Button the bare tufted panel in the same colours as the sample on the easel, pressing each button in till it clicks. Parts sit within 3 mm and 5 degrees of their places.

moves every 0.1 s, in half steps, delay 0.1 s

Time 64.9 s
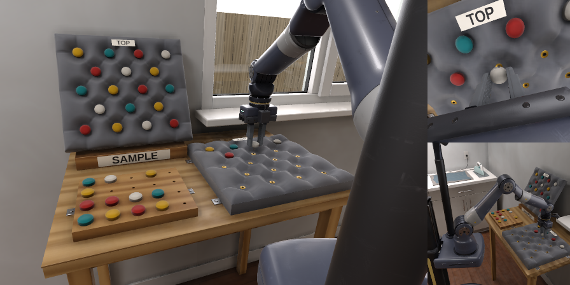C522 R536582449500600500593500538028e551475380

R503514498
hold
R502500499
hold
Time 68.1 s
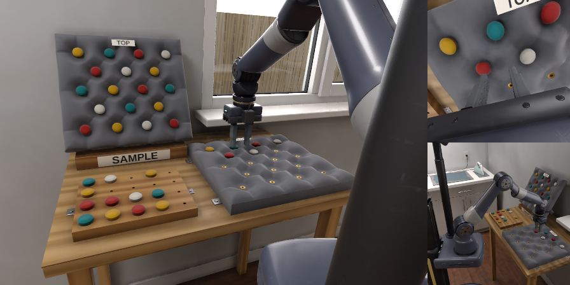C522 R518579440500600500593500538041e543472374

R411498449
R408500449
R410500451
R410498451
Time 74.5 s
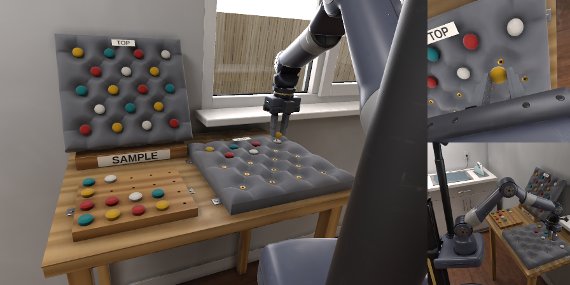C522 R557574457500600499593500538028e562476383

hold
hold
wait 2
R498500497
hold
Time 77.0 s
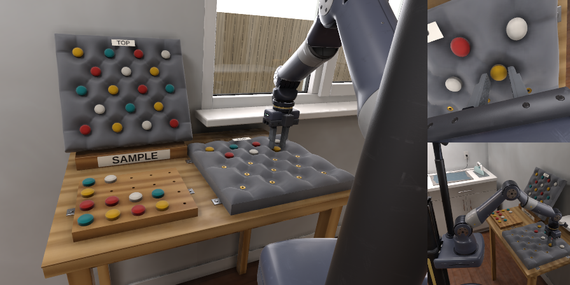C522 R557585457500600500593500538034e561480386

hold
R502496499
hold
hold
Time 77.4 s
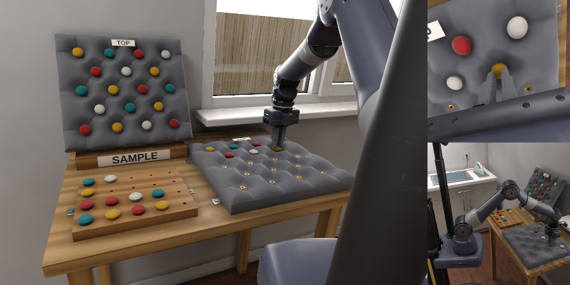C522 R557584457500600500593500538003e561480386

hold
R502500499
R502506499
R500512497
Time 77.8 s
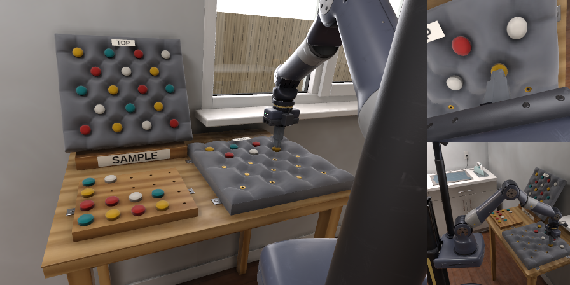C522 R557584457500600500593500538000e561480386

R500514497
R500514497
hold
hold
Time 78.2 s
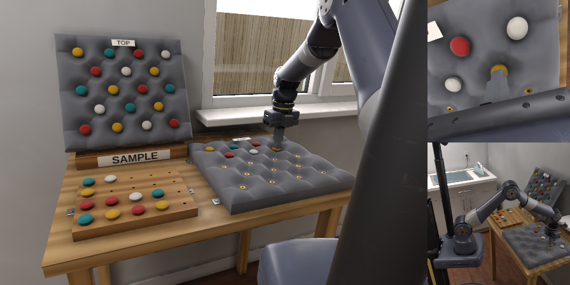C522 R557585457500600500593500538000e561480386

R500492497
R498474494498500501540
R483464485500500500540
R466470468500500500538
R442482451
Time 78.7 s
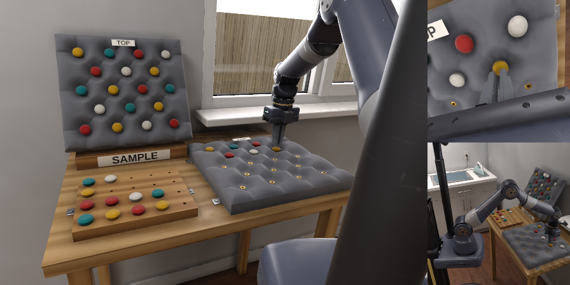C522 R554581455500600500593500538016e560476382

R428490439
R420494431
R418496429
R417498427
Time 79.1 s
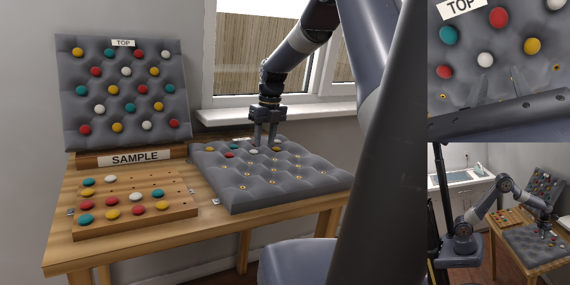C522 R541579444500600500593500538041e554471376

R417500427
R417498427
R418498429
R418498429
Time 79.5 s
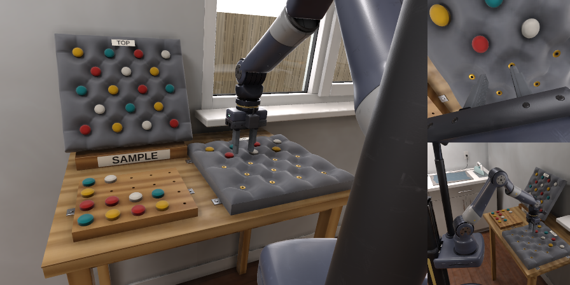C522 R522579429501600500593499537041e545465368

R420498431
R418500429
R420500431
R417498430
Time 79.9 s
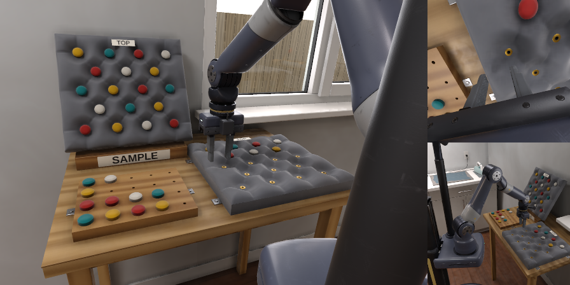C522 R504579413501600500593499538041e537463360

R418498429
R420502428
R420504431
R427510437
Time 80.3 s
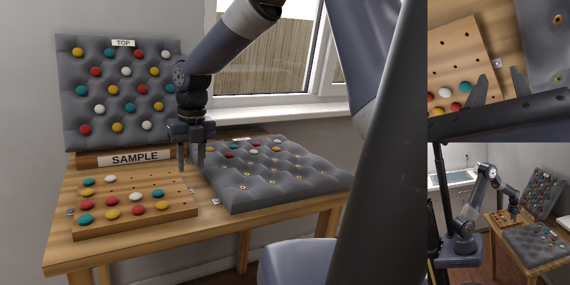C522 R483579396501600500593499538041e526463351

R434514442
R452514456
R469510473
R486504488
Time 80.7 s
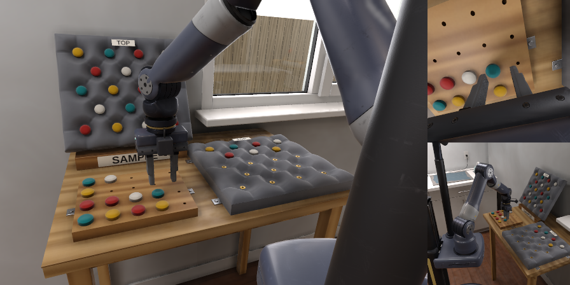C522 R470582385501600500593499538041e519465348

hold
hold
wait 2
R503500500
R504500502
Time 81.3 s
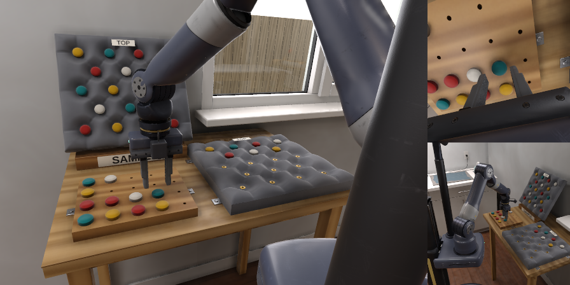C522 R469583385500600500593500538041e519466348

hold
hold
hold
R502510499
R502522499
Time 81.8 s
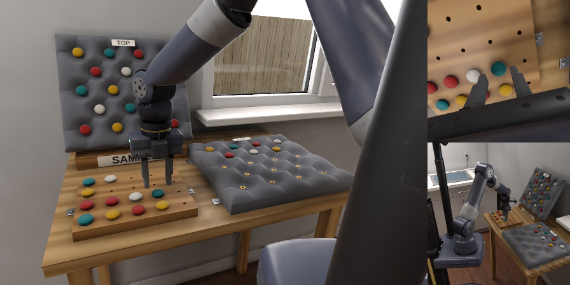C522 R469583385500600500593500538041e519466348

R502526499
R503522500
R503516500
R502508499
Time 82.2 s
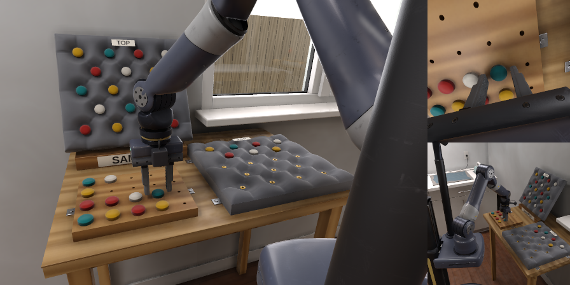C522 R469588385500600500593500538041e517468350

R502502499
hold
R502498499500500500480
hold
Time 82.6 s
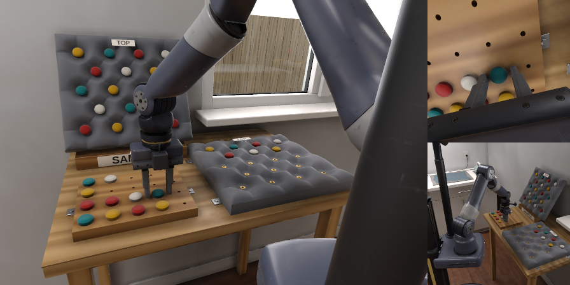C522 R470589385500600500593500538041e516469350

hold
hold
R503496500
R503486500
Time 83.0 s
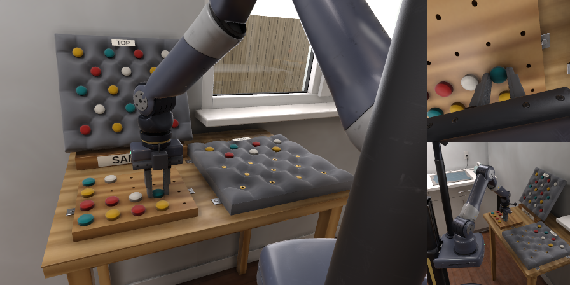C522 R469589385500600500593500538028e516469350

R502470499
R502454499
R503446500
R515450513
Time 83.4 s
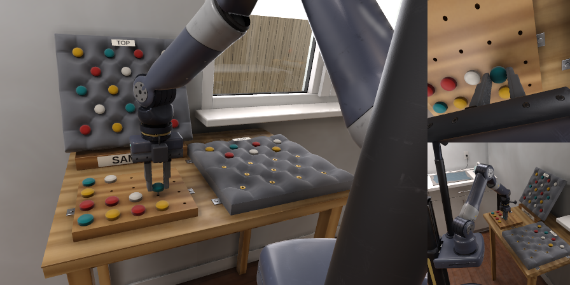C522 R470584385500600500593500538028e519466348

R532464526
R549476541
R560482552
R566490560
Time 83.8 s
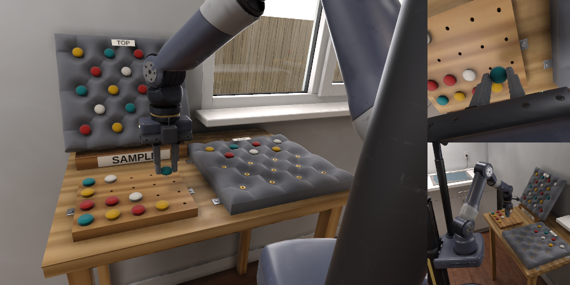C522 R477575392500600500593500538028e527462349

R569496561
R569500561
R569500561
R569498561
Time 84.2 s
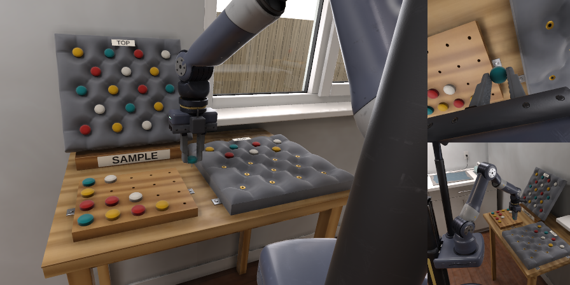C522 R490574404500600500593500538028e532461354

R568498559
R564500557
R556500550
R542498536
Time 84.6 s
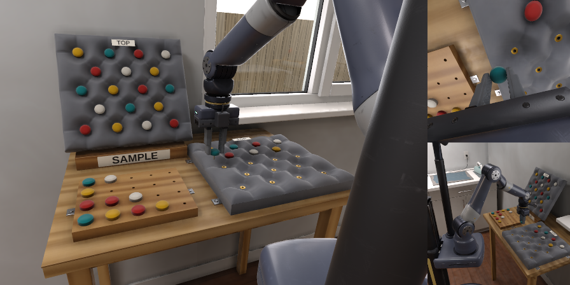C522 R506574418500600499593500538028e540463362

R529498521
R514498509
hold
hold
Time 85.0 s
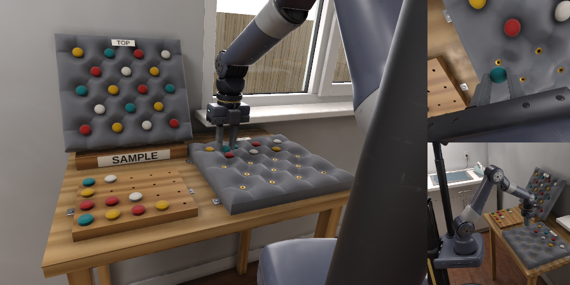C522 R511574423500600500593500538028e541463363

hold
hold
hold
R500498497
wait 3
R502522499
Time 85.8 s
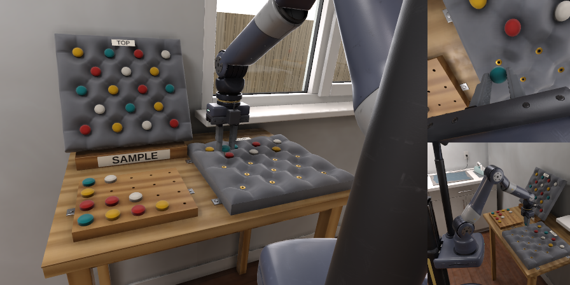C522 R511574423500600500593500538028e541463363

R502544499
R502546499
R502534499
R502522499
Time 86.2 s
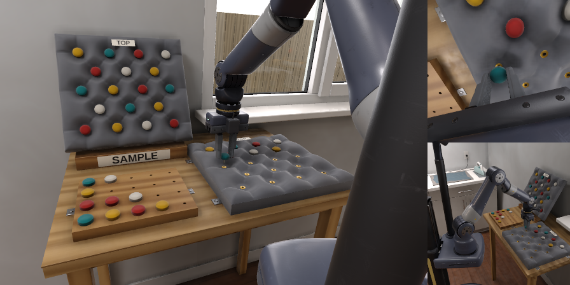C522 R511581423500600500593500538028e539466366

R502514499
hold
hold
hold
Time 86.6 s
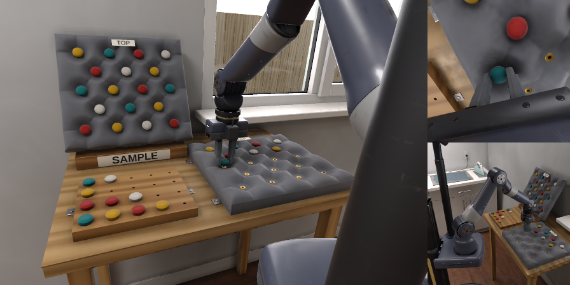C522 R511585423500600500593500538028e538468368

R503498498501500502510
R502498499501500502506
hold
R504500499
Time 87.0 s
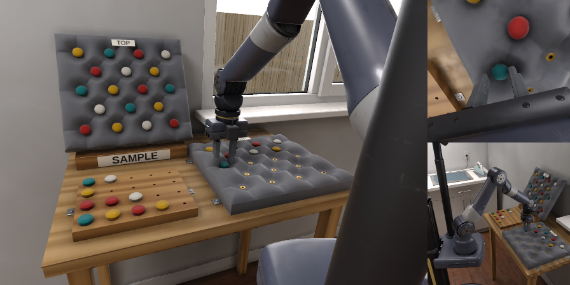C522 R510585423500600500593500538034e538468368

R504498499
R504494499
R504492499499500498466
hold
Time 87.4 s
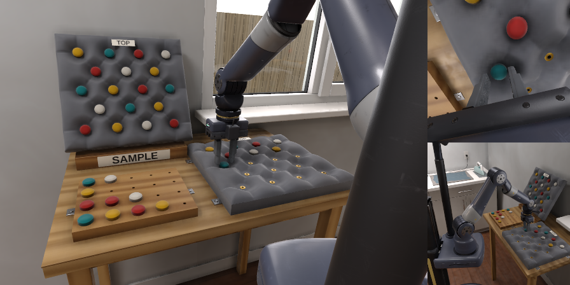C522 R511584423500600500593500538025e539467367

hold
hold
hold
hold
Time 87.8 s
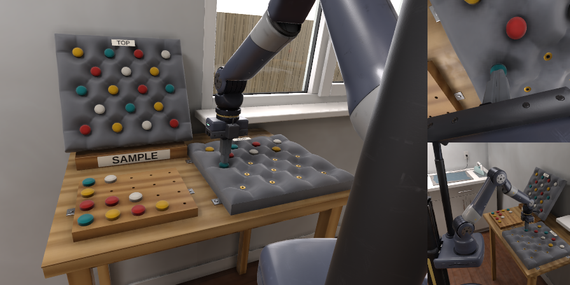C522 R511584423500600500593500538000e539467367

R502502499
R502510499
R502514499
R502512499
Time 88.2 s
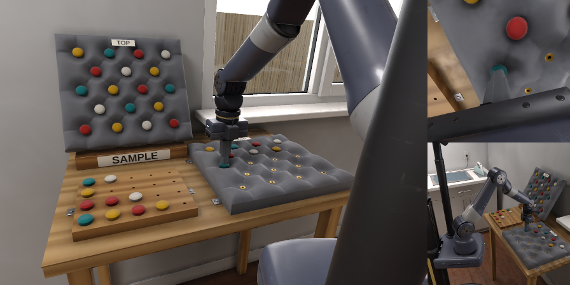C522 R511585423500600500593500538000e538468368

R500512497
hold
hold
R502492496
R501474494501500502540
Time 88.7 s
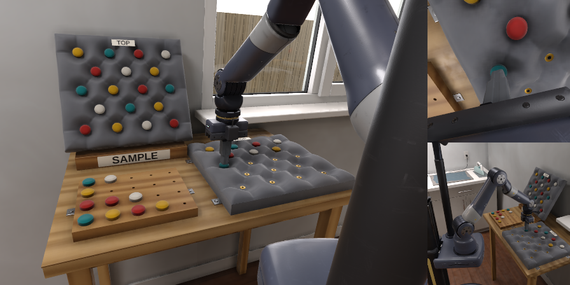C522 R511585423501600499593500538000e538468368

R488466481501500502540
R475472464500500500540
R462482443500500500533
R450490428
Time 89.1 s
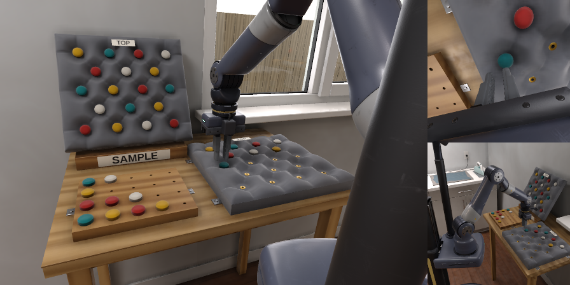C522 R507580417500600500593500538022e538465363

R445494421
R441496416
R444498417
R441500416
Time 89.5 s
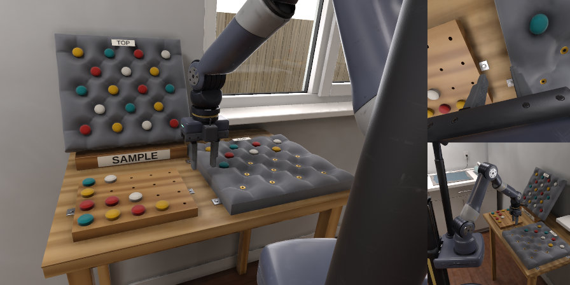C522 R492579398500600501593499538041e532460352

R443502418
R443506418
R449510423
R454514432
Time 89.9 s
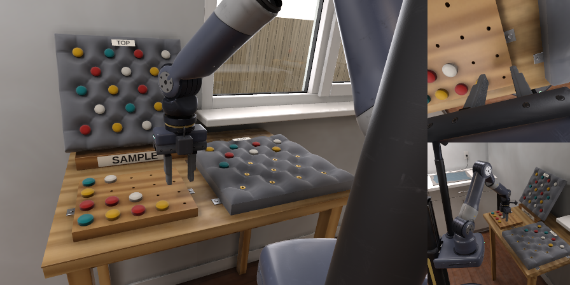C522 R480580380500600501593499537041e526460344

R464514449
R479510469
R492504486
R499500496
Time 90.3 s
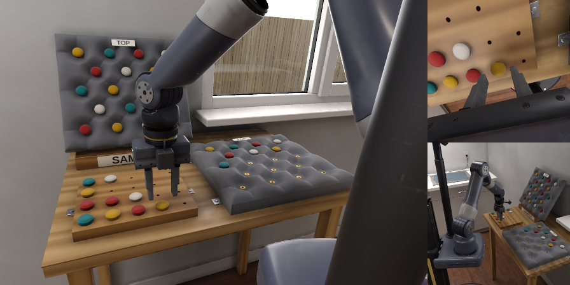C522 R474583373500600501593499537041e522461342

hold
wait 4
R502500503
hold
hold
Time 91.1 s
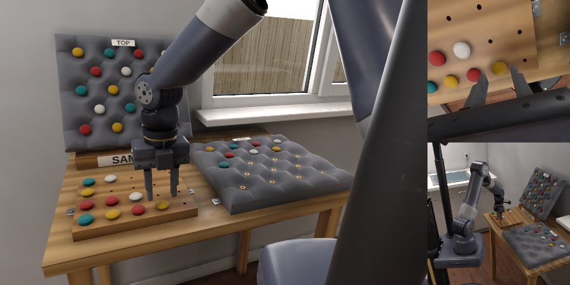C522 R474583373500600500593500538041e522461342

R502498499
hold
R502504499
R502516499
R502524499
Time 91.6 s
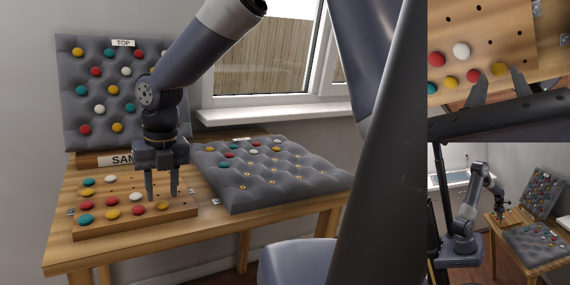C522 R474584373500600500593500538041e522461342

R502526499
R502520499
R503512500
R503506500
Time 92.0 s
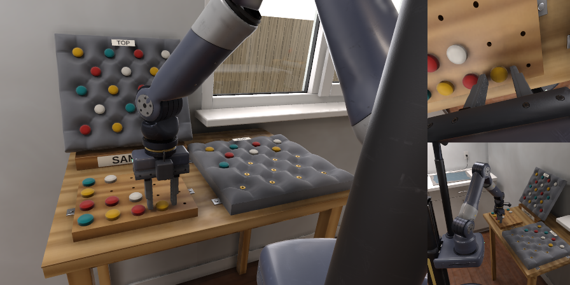C522 R474589373500600500593500538041e519464344

hold
hold
R502498499500500500480
hold
